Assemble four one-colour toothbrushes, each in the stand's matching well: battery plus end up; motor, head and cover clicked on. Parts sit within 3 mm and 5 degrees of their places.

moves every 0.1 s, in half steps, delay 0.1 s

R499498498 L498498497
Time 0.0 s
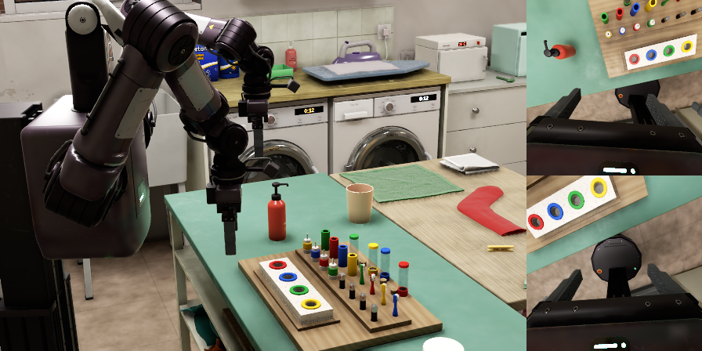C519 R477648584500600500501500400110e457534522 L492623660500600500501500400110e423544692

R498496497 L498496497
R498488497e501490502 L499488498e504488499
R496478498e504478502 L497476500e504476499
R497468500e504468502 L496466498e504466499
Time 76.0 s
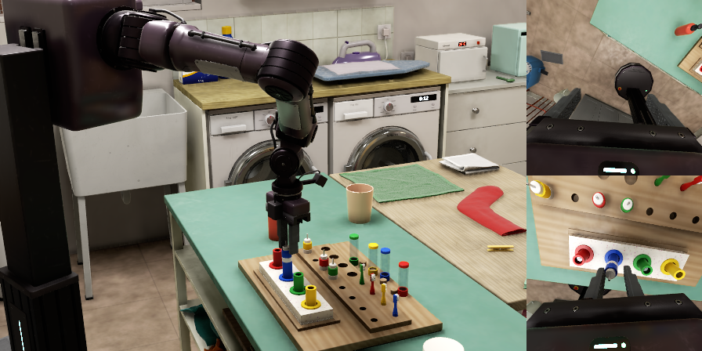C519 R507672623500600500554500416033e506557564 L403572743500600500569500428110e330493719

R500498500
R508486501
R521476505
R548488512
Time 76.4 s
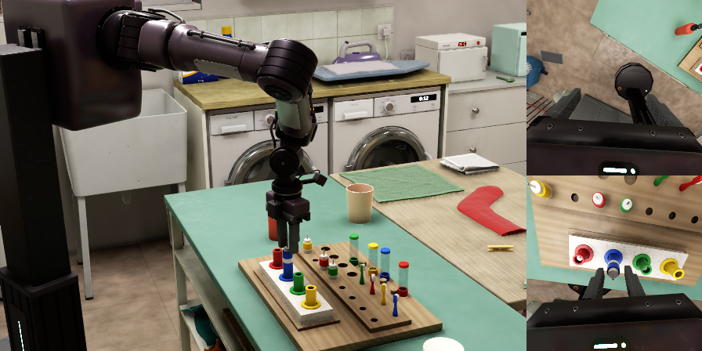C519 R507671623500600500554500416033e506557563 L403572743500600500569500428110e330493720

R577508521499502498497
R590524526
R589534525500500500500
R566534517
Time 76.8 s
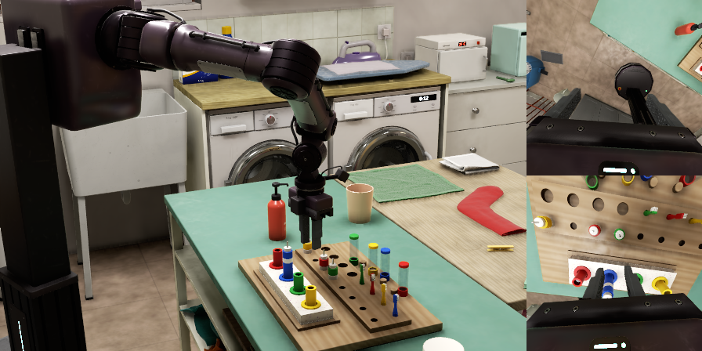C519 R523672628500600499554499416033e508558570 L403572743500600500569500428110e330493720

R536532509e508510536
R514518502
R503502500
hold
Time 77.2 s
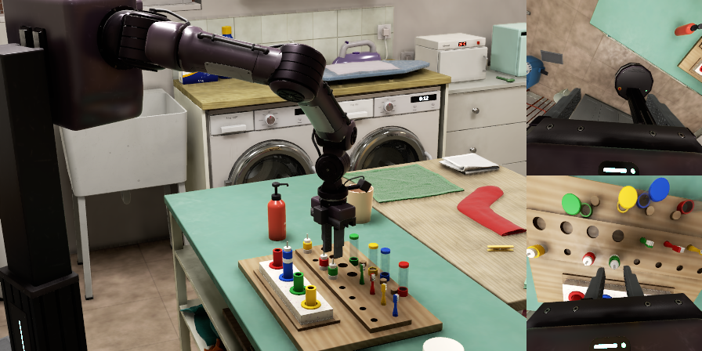C519 R533679631499600500554500416030e511561578 L403572743500600500569500428110e330493719

hold
hold
hold
hold
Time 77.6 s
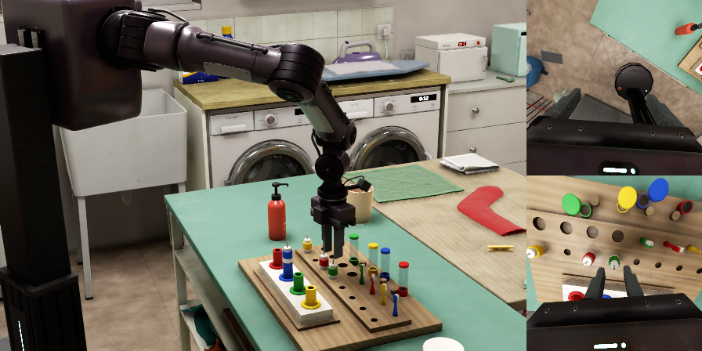C519 R533679630500600500554500416030e511561578 L403572743500600500569500428110e330493719

hold
hold
hold
R497508500
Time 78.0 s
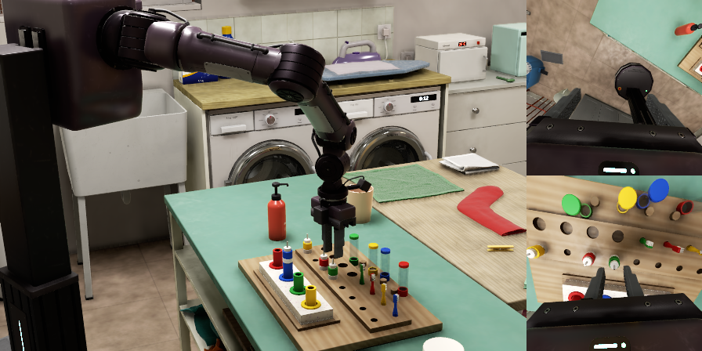C519 R533679631500600500554500416030e511561578 L403572743500600500569500428110e330493719

R499518498502500499500
R499528498
R497534500
R497528500
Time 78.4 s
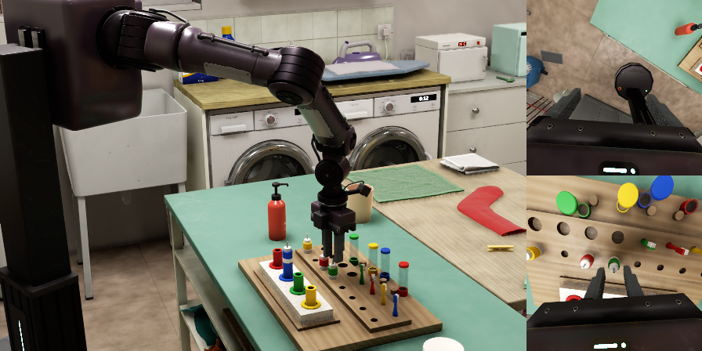C519 R533682630500600500554500416030e510563579 L403572743500600500569500428110e330493720

R499514498
hold
hold
R497498500500500500470
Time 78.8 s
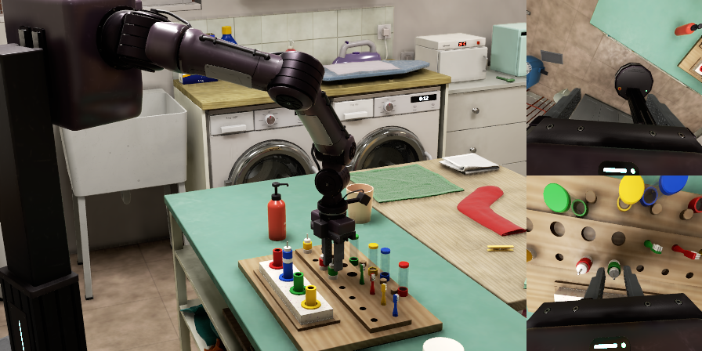C519 R533687630500600500554500416030e510566581 L403572743500600500569500428110e330493719

hold
hold
hold
hold
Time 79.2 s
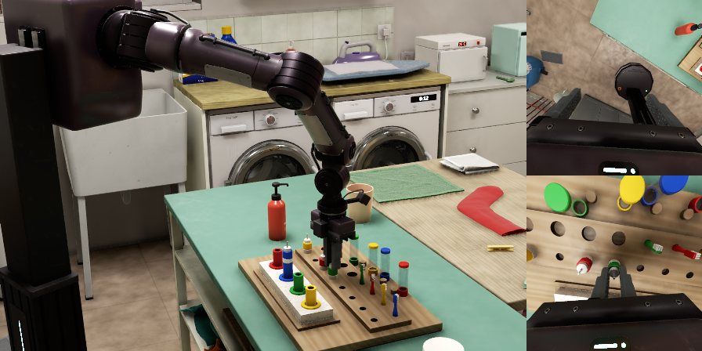C519 R533687630500600500554500416015e510566581 L403572743500600500569500428110e330493719

hold
R499494498
R499474498
R497452500
R486436488
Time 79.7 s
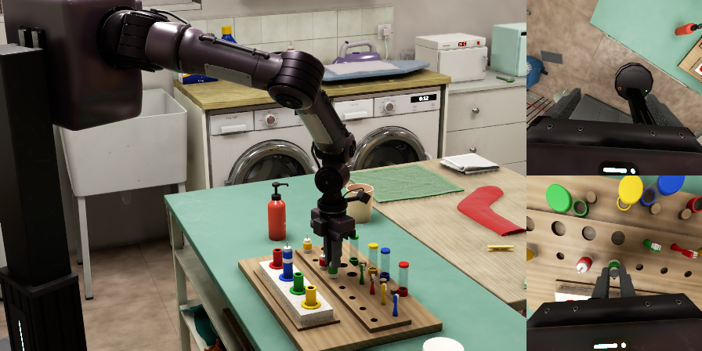C519 R533685630500600500554500416015e510564580 L403572743500600500569500428110e330493719

R474432474
R455442451
R437456432
R428468424
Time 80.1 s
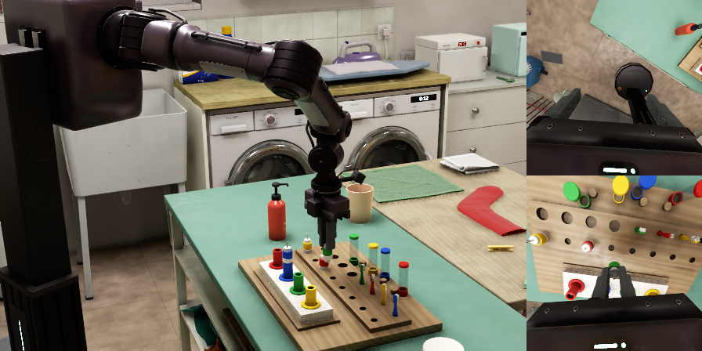C519 R529673627501600501554500416015e508558567 L403572743500600500569500428110e330493719

R429478425
R445494444
R464506464
R483506483
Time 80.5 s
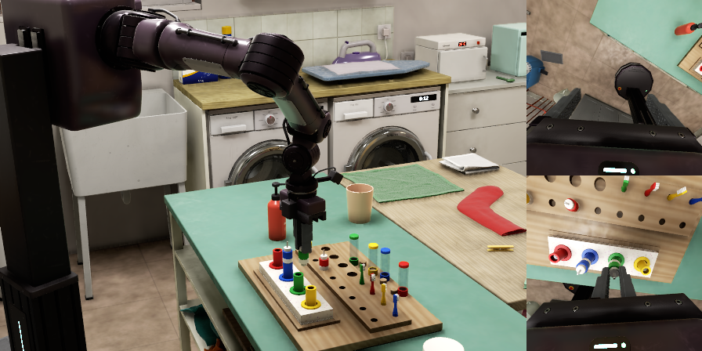C519 R514667609501600501554500416015e498553551 L402572743500600500569500428110e330493720

hold
R498500501
hold
hold
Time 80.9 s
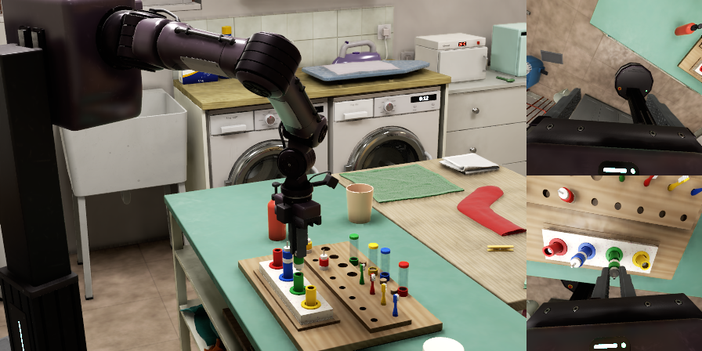C519 R512668607500600500554500416015e497552550 L403572743500600500569500428110e330493720

R496504498
R497512500
R498516501
R498514501
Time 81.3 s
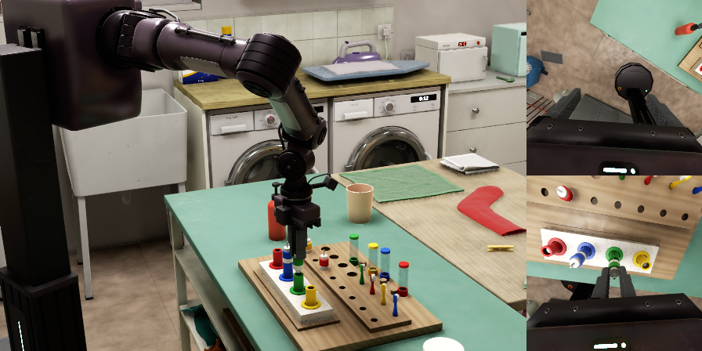C519 R511669607500600500554500416015e498553550 L403572743500600500569500428110e330493720

R499512498
R498510497
R498512497
R498518497
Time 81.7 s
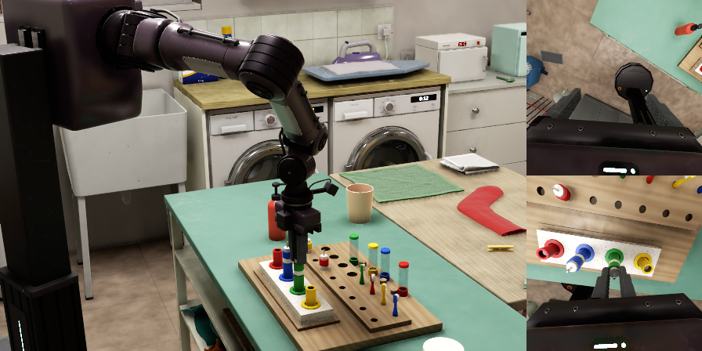C519 R512672607500600500554500416015e499554551 L403572743500600500569500428110e330493720

R498524494
R498528494
hold
R499528491
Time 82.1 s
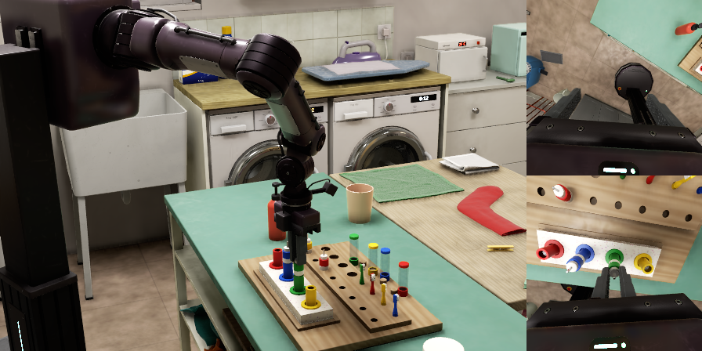C519 R512672607501600501554500416015e499554552 L402572743500600500569500428110e331493720

hold
hold
R497514492
R497502492498500501518
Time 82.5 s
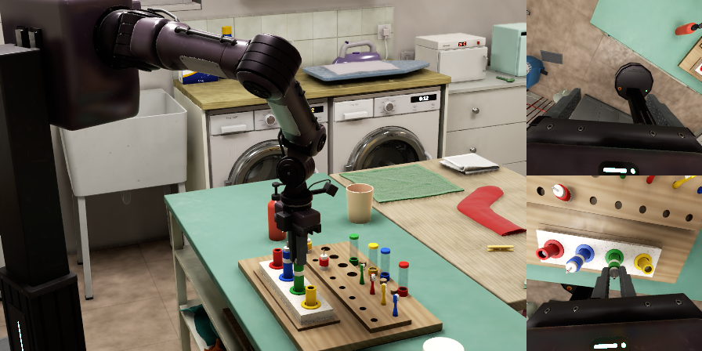C519 R512672607501600501554500416015e499554552 L402572743500600500569500428110e331493720

R498500494
hold
R497500495
hold
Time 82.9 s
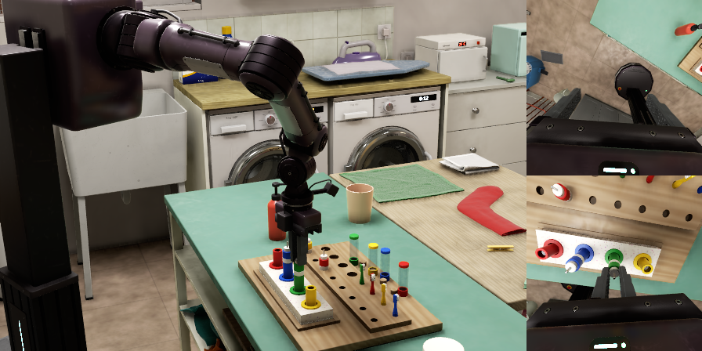C519 R512672607500600500554500416015e499554551 L403572743500600500569500428110e330493720

hold
R500498500
R504486509
R509476523500500500496
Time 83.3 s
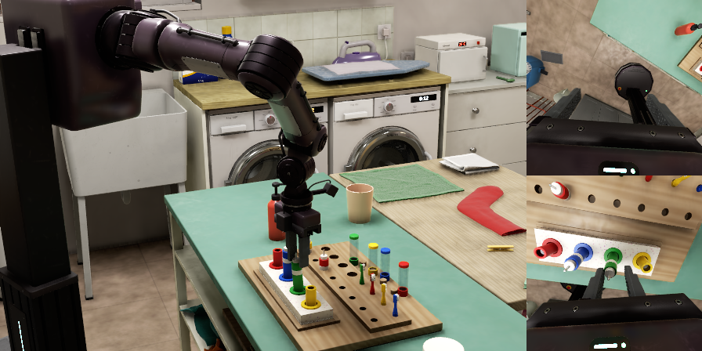C519 R512672606500600500554500416033e499554551 L403572743500600500569500428110e330493720

R520486549e528506539
R533500577e546512571
R542510590e548518588
R542518593
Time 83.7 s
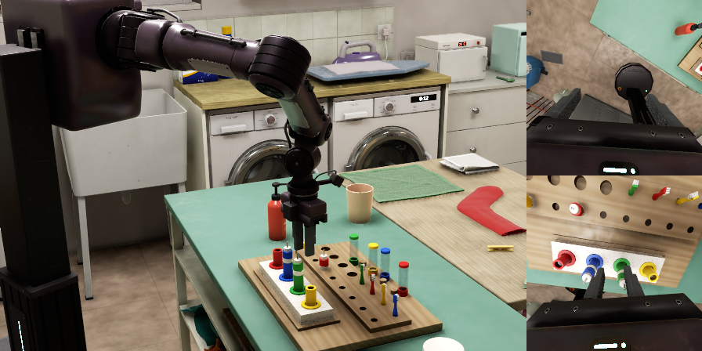C519 R515670614500600500554500416031e504555559 L403572743500600500569500428110e330493720

R541524591
R539526585
R527528562
R515526538
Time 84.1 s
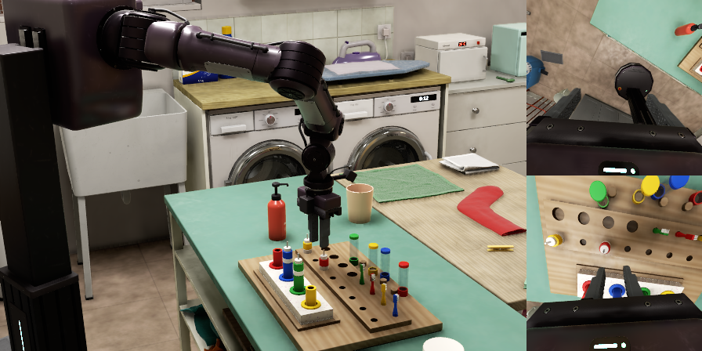C519 R526675638500600499554500416029e511561580 L403572743500600500569500428110e330493719

R507516517
hold
hold
R499498498
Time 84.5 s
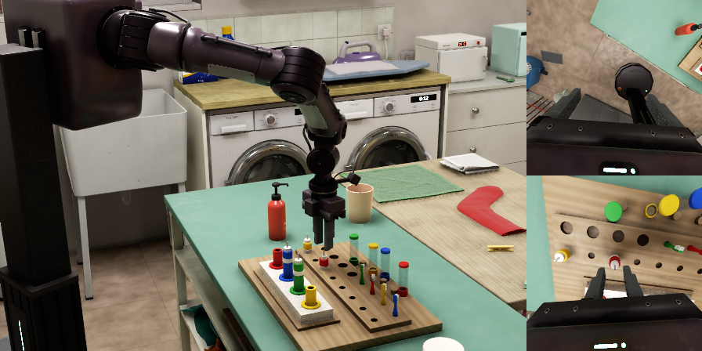C519 R529679643500600500554500416029e512564586 L403572743500600500569500428110e330493719

hold
hold
R499508498
R499518498
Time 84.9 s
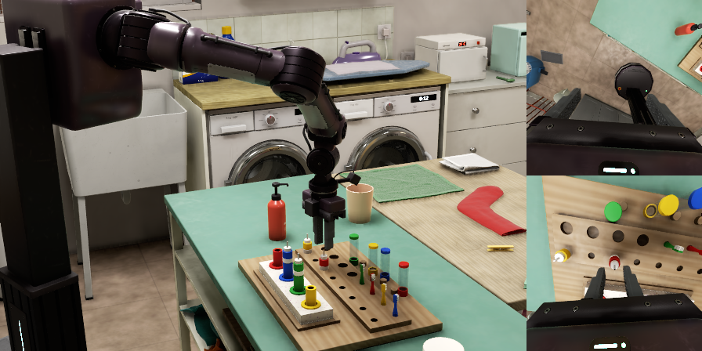C519 R529679643500600500554500416029e512564586 L403572743500600500569500428110e330493719

R498528497
R498534497502500499500
R497526500
R497514500e502504516
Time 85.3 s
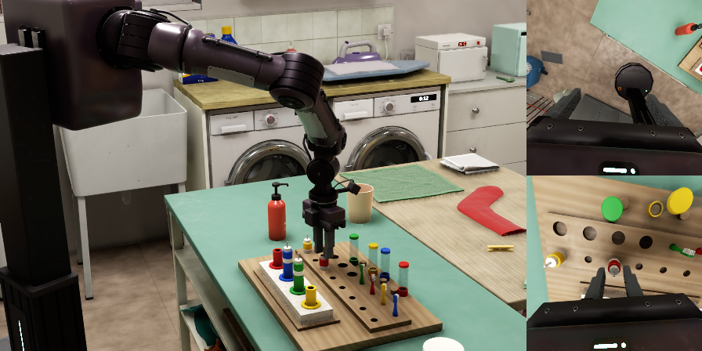C519 R529686643500600500554500416029e511567588 L403572743500600500569500428110e330493719

hold
hold
R499498498
R499498498500500500471
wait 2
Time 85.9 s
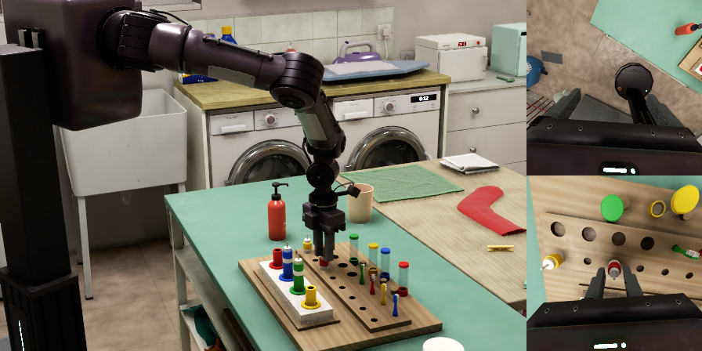C519 R529687643500600500554500416029e511567590 L403572743500600500569500428110e330493719

hold
hold
hold
R497496500
R499478498
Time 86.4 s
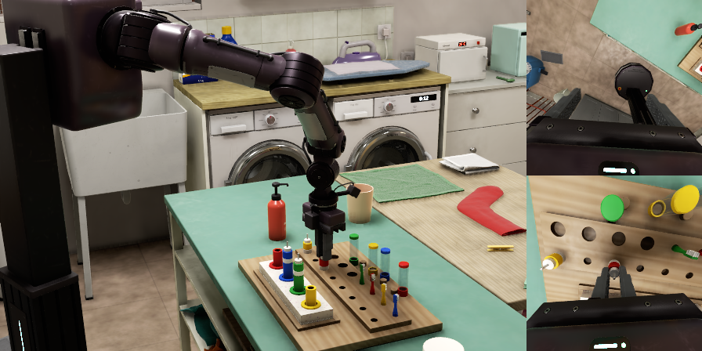C519 R529687643500600500554500416015e511567590 L403572743500600500569500428110e330493719

R497454500
R488438497
R472432495
R443440492
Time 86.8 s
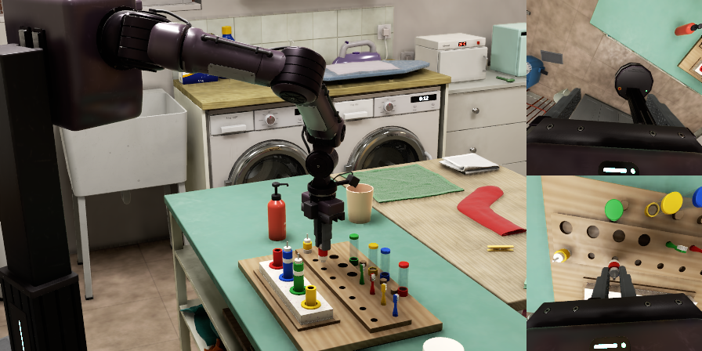C519 R528679643500600500554500416015e512563585 L403572743500600500569500428110e330493719

R417454491
R406466489e495490476
R407476490e497494485
R428492492e499500498
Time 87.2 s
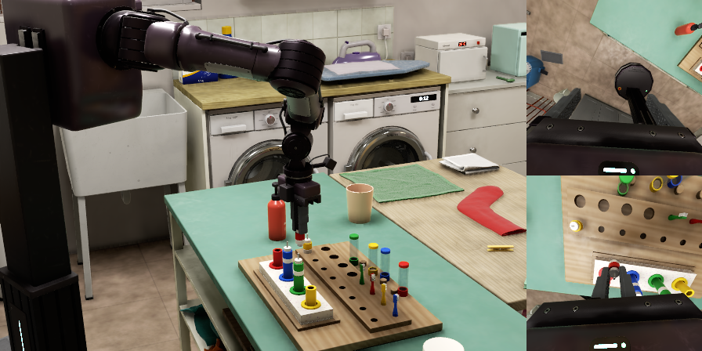C519 R512668641501600500554500416015e511559577 L403572743500600500569500428110e330493719

R454506494
R479508498
R493504497
hold
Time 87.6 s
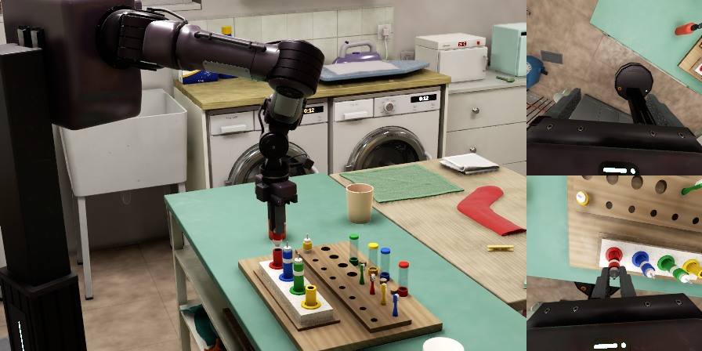C519 R501668640501600500554500416015e510559577 L403572743500600500569500428110e330493720

hold
hold
hold
R498504501
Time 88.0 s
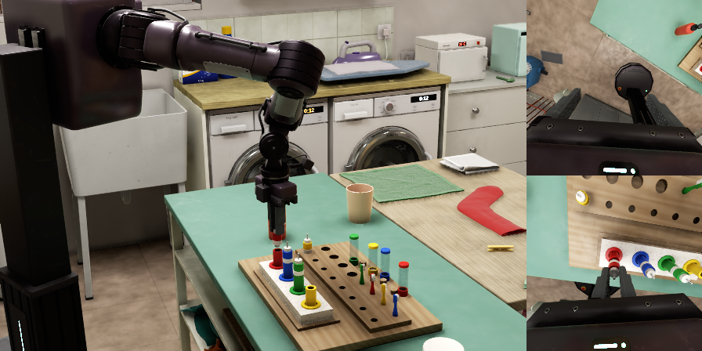C519 R501668639500600500554500416015e510560577 L403572743500600500569500428110e330493720

R500512500
R499514498
R499514498
R499512498
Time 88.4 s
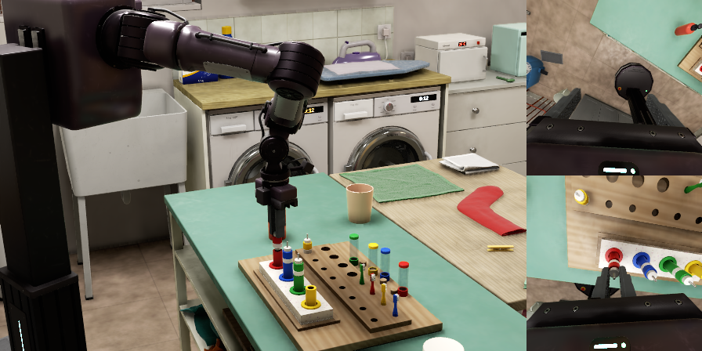C519 R501670640500600500554500416015e510561577 L403572743500600500569500428110e330493720

R497510500
R498512497
R498516494
R500522493
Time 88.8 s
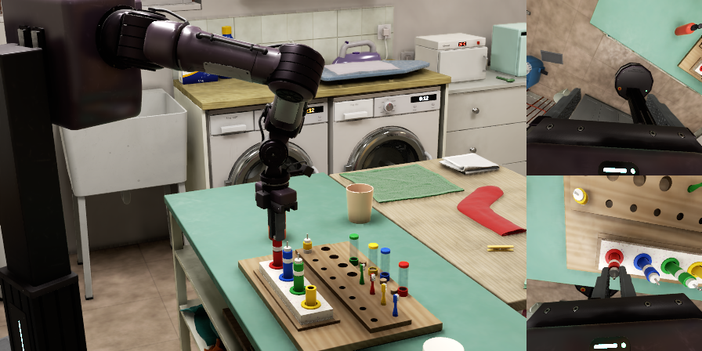C519 R501672640500600500554500416015e510561578 L403572743500600500569500428110e330493720

R500526493
R500528493
hold
hold
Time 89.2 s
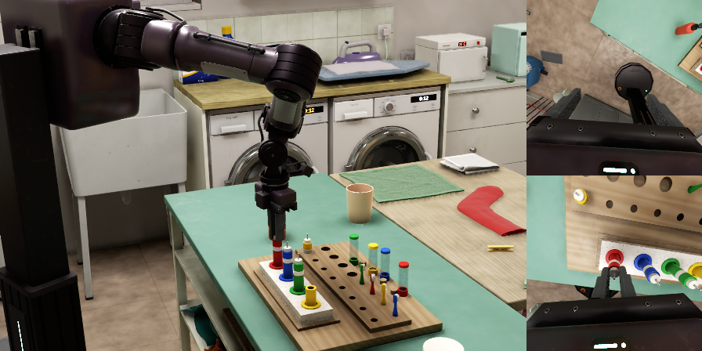C519 R501672640501600501554500416015e510562578 L402572743500600500569500428110e330492720

hold
R499530488
R498534487
hold
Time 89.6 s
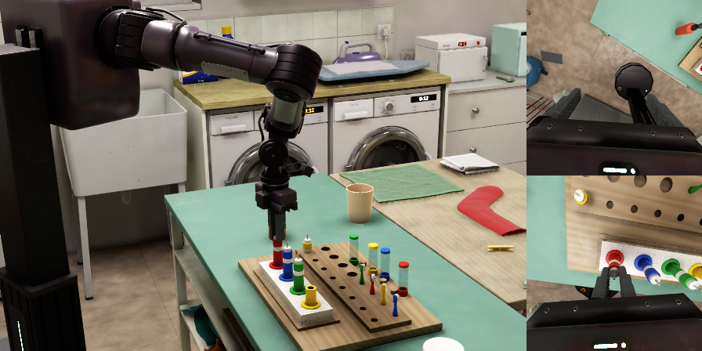C519 R501672640501600501554500416015e510562578 L402572743500600500569500428110e331493720

hold
hold
R498516487
R498502487498500501518
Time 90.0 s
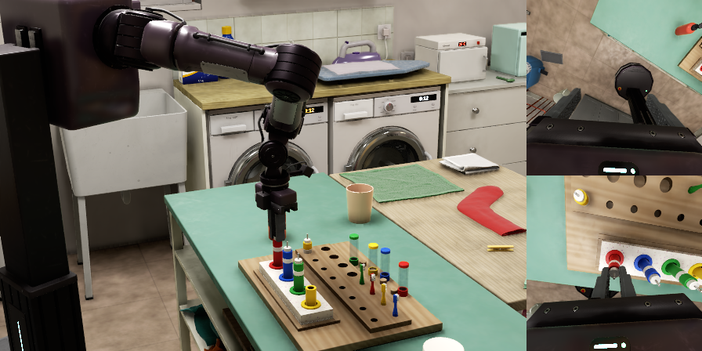C519 R501672640501600501554500416015e510562578 L402572743500600500569500428110e331492720

R497500490
hold
R497500492
hold
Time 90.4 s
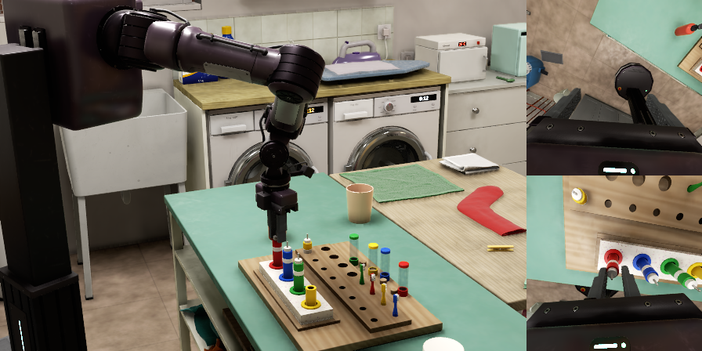C519 R501672639500600501554500416030e510562577 L403572743500600500569500428110e330493720

hold
R500498500
R505486507
R509476516
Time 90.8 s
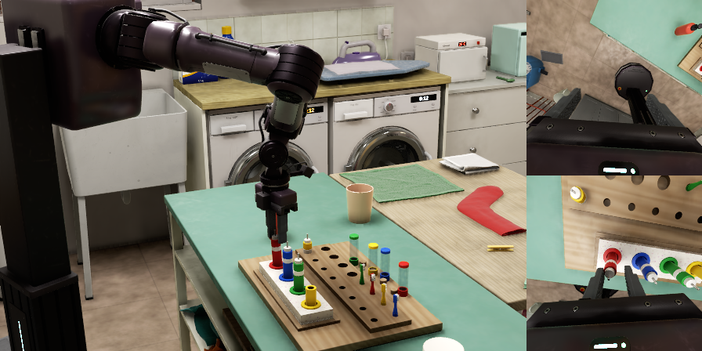C519 R501672639501600500554500416033e510562577 L403572743500600500569500428110e330493720

R524484537e511494539
R539500558500500500496
R550512573
R550518577
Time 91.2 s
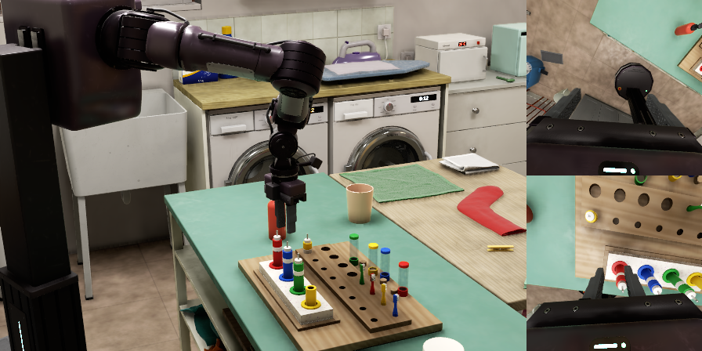C519 R508670649501600500554500416033e512561584 L402572743500600500569500428110e330493719

R548524574
R546528568
R532528548e493516566
R517526527
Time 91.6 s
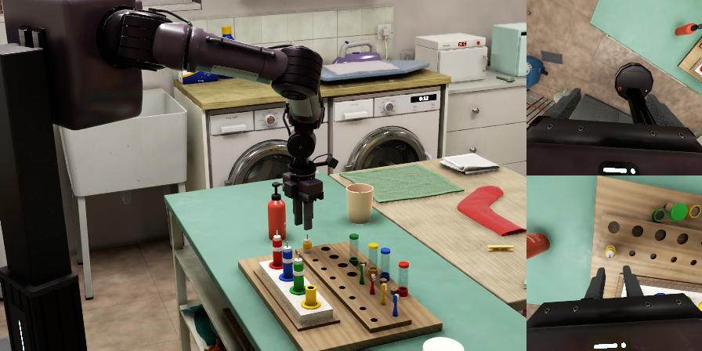C519 R518675664500600500554500416029e512566601 L403572743500600500569500428110e330493719

R509516509
R503504500
R500498497500500500500
hold
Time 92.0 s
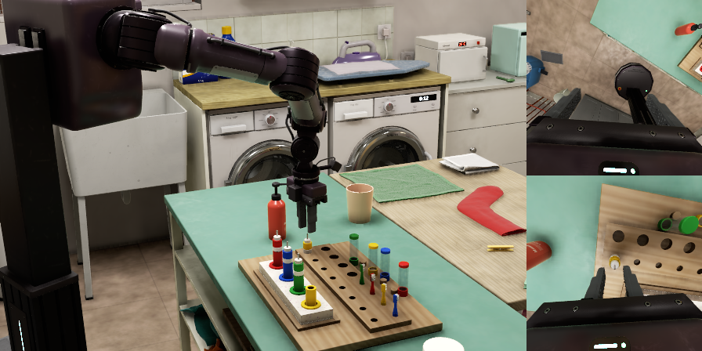C519 R520679668500600500554500416029e511567607 L402572743500600500569500428110e330493719

R499500498
R499508498
R498518497
R498530497
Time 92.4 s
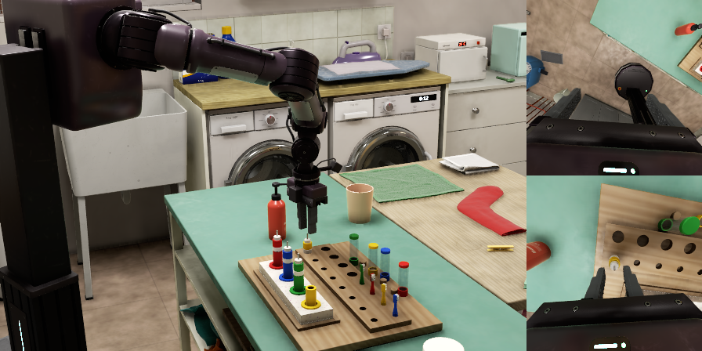C519 R520680668500600500554500416029e511568607 L403572743500600500569500428110e330493719

R499536498
R499526498
R499514498
hold
